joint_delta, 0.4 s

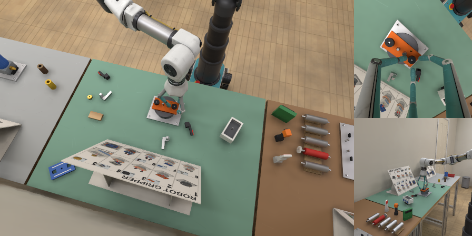R joints 69 34 -82 107 71 -90 -31, 546 -88 83, 0 0 -100, -21 98 0, 38, tips 0 -25 200, 22 13 199, -22 13 199. Torso joints 412. Base. Camera 924 12 875, -38 -9 -92, -29 96 2

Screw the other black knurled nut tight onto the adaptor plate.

R526503469501516519100504t500497500i500500500m500500500 B500500500
